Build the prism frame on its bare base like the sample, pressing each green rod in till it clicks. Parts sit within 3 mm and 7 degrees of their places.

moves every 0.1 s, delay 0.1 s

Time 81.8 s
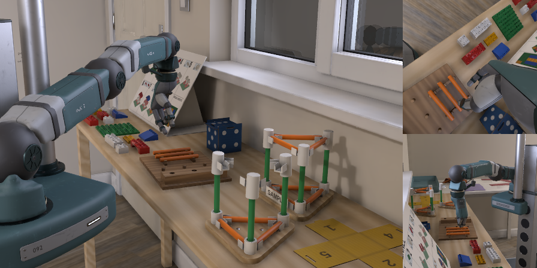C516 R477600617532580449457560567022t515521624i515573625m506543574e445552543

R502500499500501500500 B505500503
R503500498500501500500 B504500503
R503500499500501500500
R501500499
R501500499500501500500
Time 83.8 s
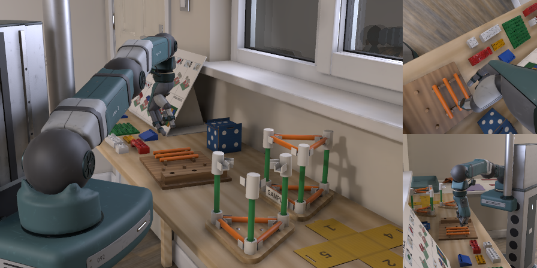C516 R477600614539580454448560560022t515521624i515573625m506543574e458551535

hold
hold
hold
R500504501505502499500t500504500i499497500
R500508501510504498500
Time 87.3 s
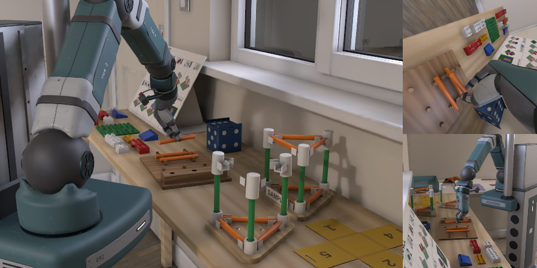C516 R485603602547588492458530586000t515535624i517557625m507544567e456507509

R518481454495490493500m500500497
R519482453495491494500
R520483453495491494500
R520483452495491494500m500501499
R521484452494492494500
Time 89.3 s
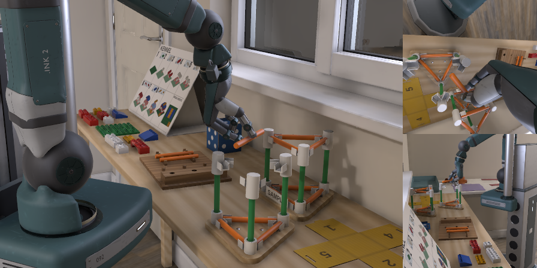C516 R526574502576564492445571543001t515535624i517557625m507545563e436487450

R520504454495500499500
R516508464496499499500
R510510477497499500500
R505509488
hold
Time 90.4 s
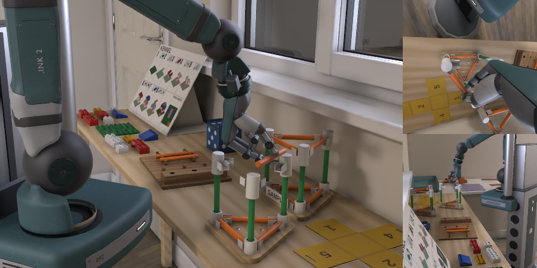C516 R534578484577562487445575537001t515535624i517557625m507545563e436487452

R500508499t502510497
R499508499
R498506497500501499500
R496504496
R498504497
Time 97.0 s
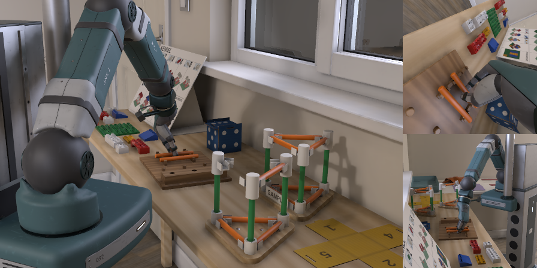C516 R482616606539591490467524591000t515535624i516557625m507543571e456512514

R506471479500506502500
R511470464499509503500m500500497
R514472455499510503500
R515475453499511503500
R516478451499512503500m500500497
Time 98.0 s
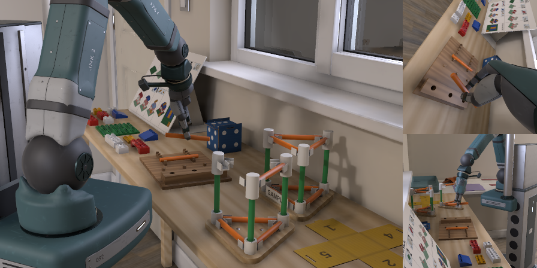C516 R493591566524595478499523597000t515535624i516557625m507544564e453491479

R518483448499516503500
R518483448500517503500
R519484447500518503500
R519484447499519503500
R519485447499519504500
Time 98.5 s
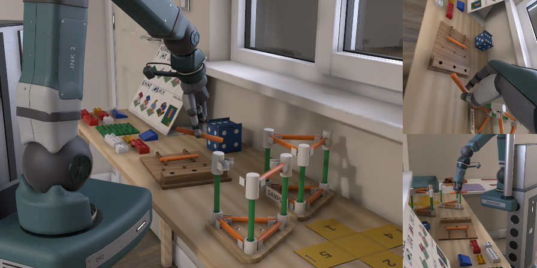C516 R501582539512596474526523594001t515535624i516557625m507545563e445487460

R520486446500520503500
R520487445500521503500
R520487444500522503500
R520489444500523503500
R520490443501524502500
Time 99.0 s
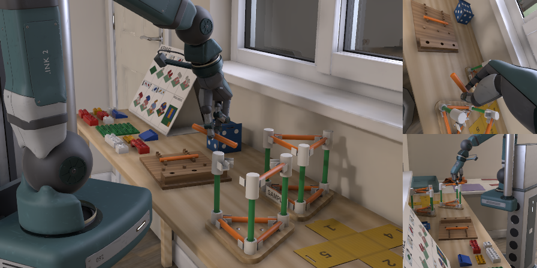C516 R510575512495596473558524578001t515535624i516557625m507545563e434487448

R519493445501523502500
R517497450500521502500
R513503463500515502500
R508506476500509501500
R505504487500504500500
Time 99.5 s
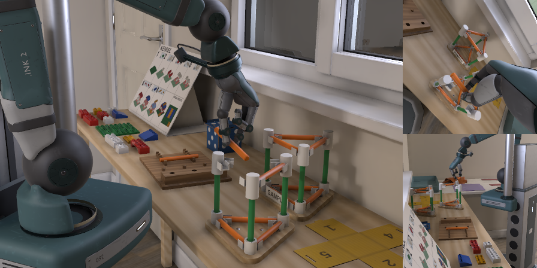C516 R517572488482596480582526551001t515535624i516557625m507545563e427488448

hold
hold
hold
hold
hold
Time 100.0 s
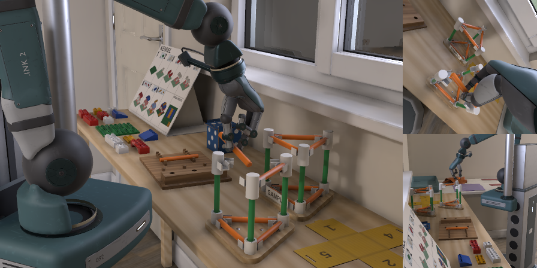C516 R518573485481596480584526548001t515535624i516557625m507545563e427488449

R500502499499501502500
R500504499499502504500
R501507499t502510497m500501499
R500509500500501501500
R499510500
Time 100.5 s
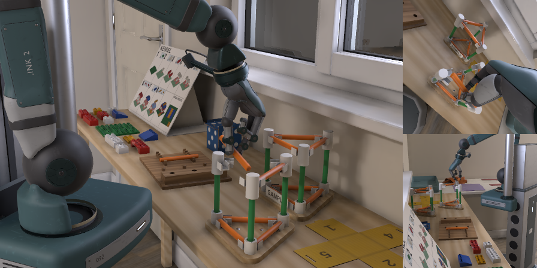C516 R518576485477595480583530546001t515535624i516557625m507545563e429487450

R500510500
R500510500
R500509500
R501506497500501500500
R502503495500503500500
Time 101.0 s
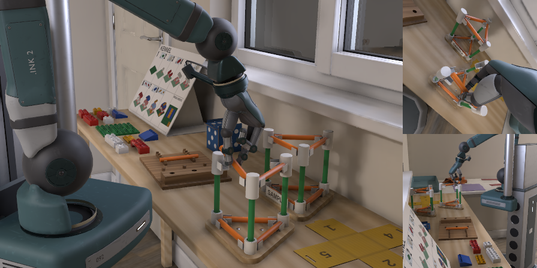C516 R518581485477595480584530546001t516535624i516557625m507546562e432487451

R502504496501504500500
R501506499501504500500
R499506500501504501500
R499506501501504501500
R499506501501503500500
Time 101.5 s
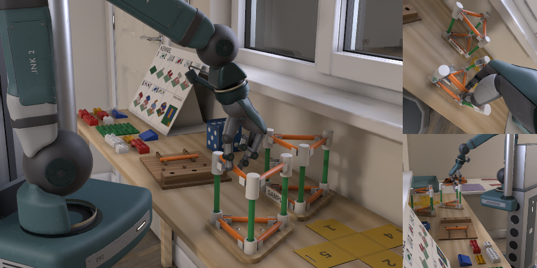C516 R519583484475595483586530540001t516535624i516557625m507546562e433487451

R500506501501503500500
hold
hold
hold
R500500500t501505499i501495499
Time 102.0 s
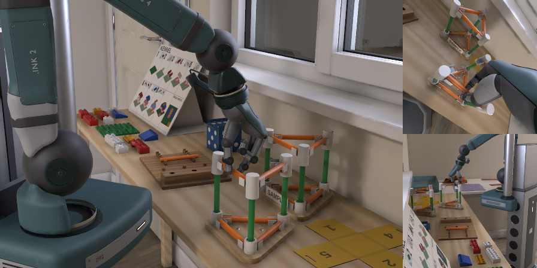C516 R519585484474595485588530538001t516535624i516557625m507546562e434487452

R500499500t500499500i500499500
Rt500498500i500502500
R500499500t500496500i499504500
R501496501t500492500i499510500m500500502
R502492502i499509500m500497504
R503481505500498500500m500498508
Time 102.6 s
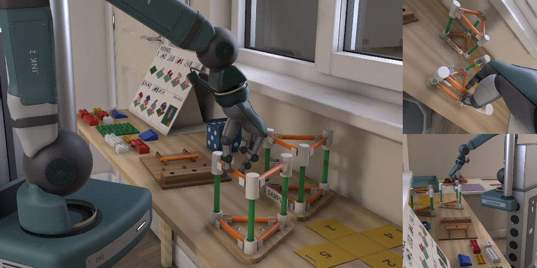C516 R519584485474595485588530538011t516529624i516564626m507545563e433487451

R503473511500495499500m500499504
R498476525499488498500m500500503
R492484540498480498500m499500502
R487495549498476498500
R483503553499475497500m500500502
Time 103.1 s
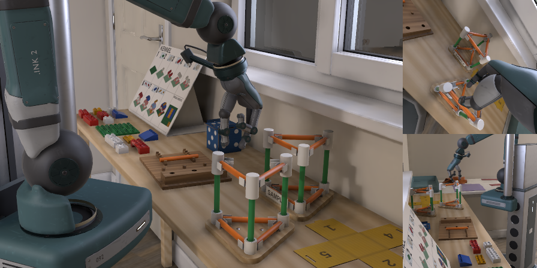C516 R518573497481596478578528556015t516525624i515568626m506543570e433487450

R481507554499475497500m500500502
R480510554499476497500m500500502
R479512554500477497500m500500502
R478513553500478496500m500500502
R478514553500478496500
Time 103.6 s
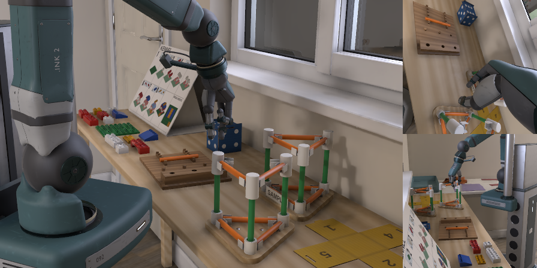C516 R509578523498596471548526584016t516525624i515568626m506543572e441486454

R478516552500479496500m500501502
R478517552500480496500m500501501
R478517551500481496500
R479518550500482496500
R479519549501482496500
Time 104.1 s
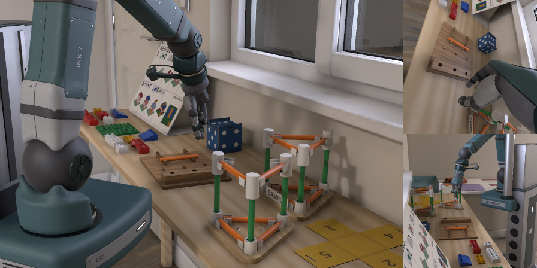C516 R500586550515595473515525596016t516525624i515568626m506544574e450488467

R479520549501483496500
R479520549501483496500
R480521548501484496500
R481522547501485496500
R482523547501486496500
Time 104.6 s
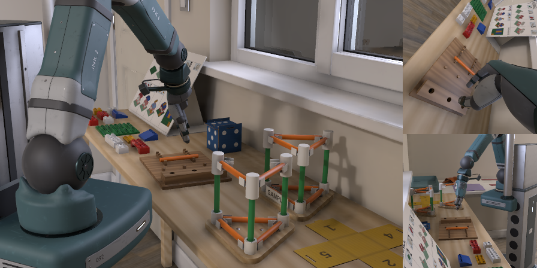C516 R491596575530593480487525596016t516525624i515568626m506544574e454493486

R482525546502486496500
R485526542502487496500
R488525535501489496500
R493521524501493497500
R497515512501496498500
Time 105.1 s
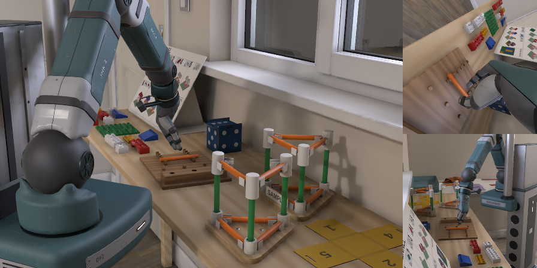C516 R484609597540591489467526591016t516525624i515568626m506544574e456504505

R499508504
hold
R499500500
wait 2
R500500500
R501503500t500505500i500495500
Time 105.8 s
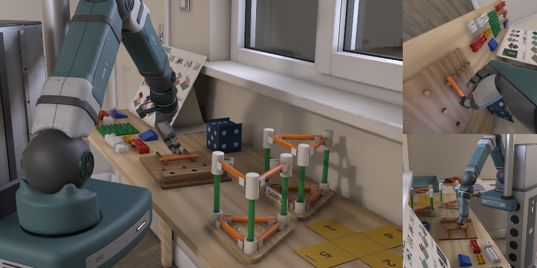C516 R484612599541591490466525590016t516525624i515568626m506544574e456507508

R504508499500501500500
R505510499500502500500t500505500i500494500
R504510499t499504500i500494500
R503507499t499504500i500494500
Rt500504500i501494500
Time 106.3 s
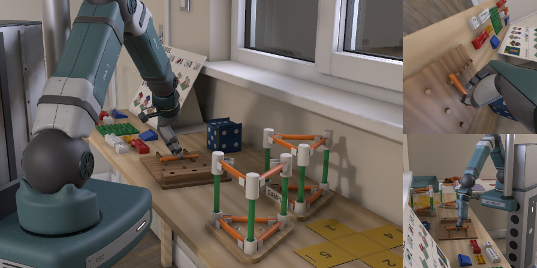C516 R485616598541591490467525591007t516531624i515562626m506544574e457508510

Rt500505500i501494500
Rt500505500i500498500
Rt500502499i500496498
Rt500505498i501492497m500500499
Rt501509497i502488496m500500497
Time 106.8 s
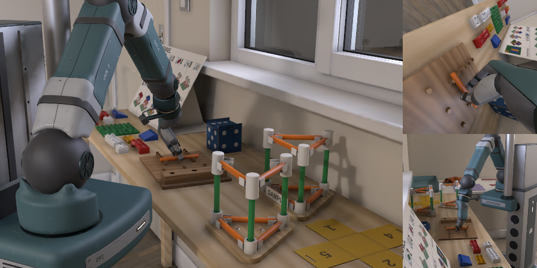C516 R486616598541591490467525591002t515534625i516558626m506544574e457509510

Rt501510496i502488496
R500494499t501511497m500500497
R501484497m500500497
R505475488m500500497
R510471475498501499500m500500497
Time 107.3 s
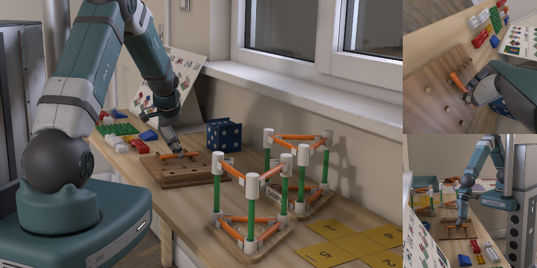C516 R486613598541591490467525591000t515535624i516556626m506544570e457507508

R514471465497501499500
R517475459497502499500m500500497
R518478456497502499500
R519480455497503499500
R519481455497503499500m500500497
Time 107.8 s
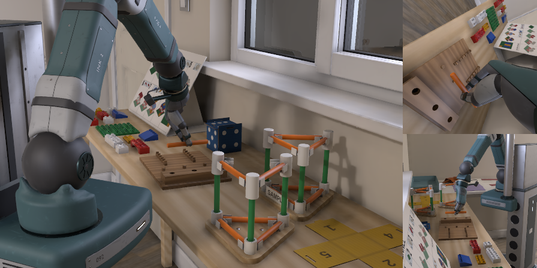C516 R493600580543589485470529591001t515535624i516556626m507544566e456496492

R520483454497504499500
R521483453497504499500
R521484453496505500500
R521484453496505500500
R521485453497506500500
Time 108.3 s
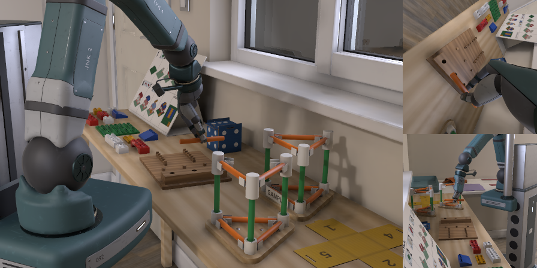C516 R503590555543588478477534591001t515535624i516556626m507544564e453490474

R522486453497507500500
R522486452497507500500
R522487452496507500500
R522487451497508500500
R523488451497509500500
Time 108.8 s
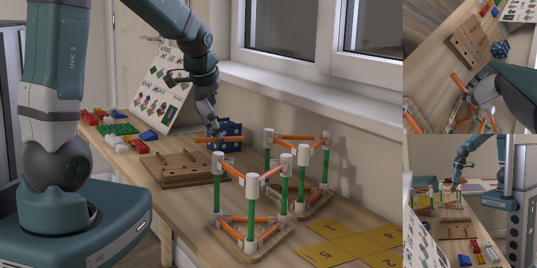C516 R513583531540586468488539591001t515535624i516556626m507544564e447487461

R523489451497509500500
R522490452497509501500
R521493455497509501500
R517496463498507501500
R512501474498505500500
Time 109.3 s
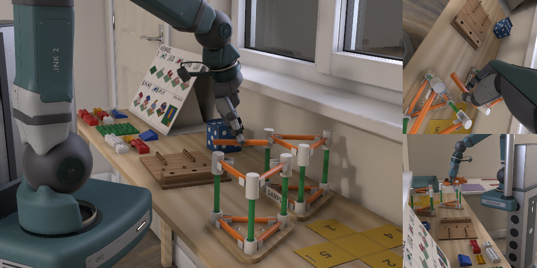C516 R523577507534584458503543590001t515535624i516556626m507544564e442486454

R508502485499503500500
R505501493
R502500497
hold
hold
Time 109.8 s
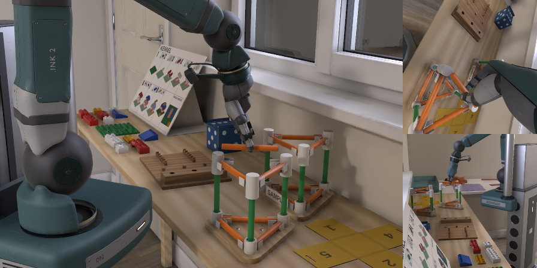C516 R526577500531584455507545589001t515535624i516556626m507544564e442486454

hold
R501504499500501500500
R502507499500502500500
R501509500
R501508500
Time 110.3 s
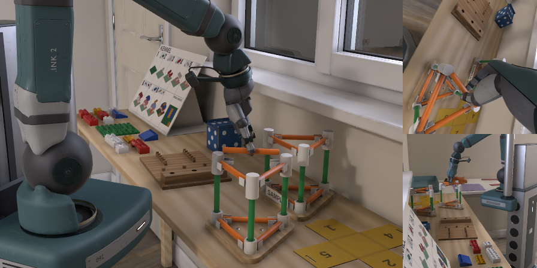C516 R527580499530584455508545589001t515535624i516556626m507544564e442486455

R503505500500501500500
R506503499
R504504500
R501505500
R499506500
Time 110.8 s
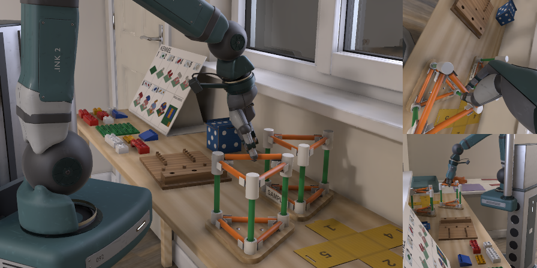C516 R528582499530584455509545589001t515535624i516556625m507544564e445486456

R498507500
R498507500
R498505500
R499503500
hold
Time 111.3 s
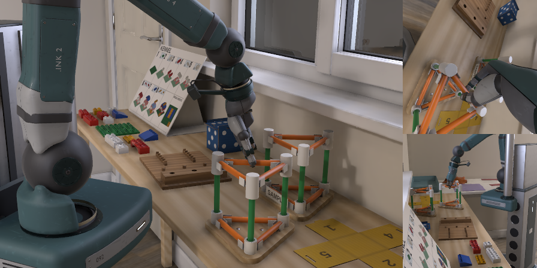C516 R528585499530584455509544589001t515535624i516556625m507544564e446486457

R500501500
hold
Rt501508498i501493498m500501499
R500500500t500503499i500498499m500501500
R499499501t500499500i500501500m500499500
R499499501500499500500t500497500i500503500m500499501
Rt500495500i499505500
R499497501t500483499i499518499m500500502
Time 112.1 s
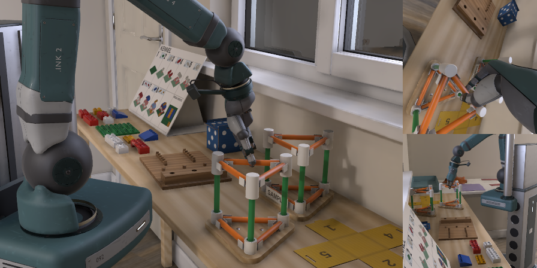C516 R527585499530584455509545589004t515532625i516558626m507544564e445486457

R498493503t500474500i499527500m500499507
R496484507500499500500t500468500i499534500m500500505
R494475510t500478500i500524500m500500506
R492467514502502501500m499500505
R492462518503506502500
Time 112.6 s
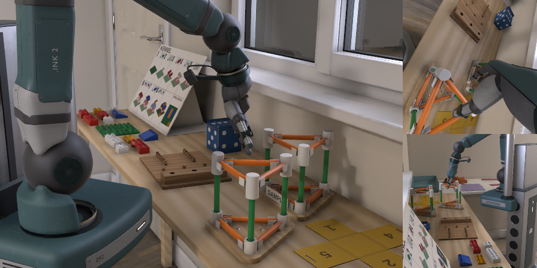C516 R525577503530585456508544590056t515499625i515596626m507543571e443486455

R494462522504508503500
R496467526504508503500
R496477530503506503500
R497488530503504503500
R498496523
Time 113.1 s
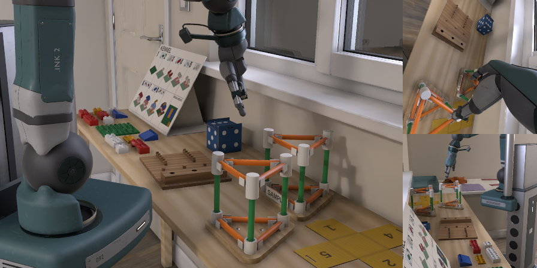C516 R522560516520589459516538591058t515497625i515597625m506543574e442486455

R497499515501501501500
hold
hold
R500500501
hold
hold
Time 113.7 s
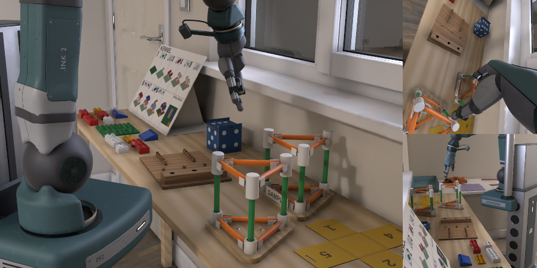C516 R521560521518590460517537591058t515497625i515597625m506543574e445486458

hold
hold
hold
hold
hold
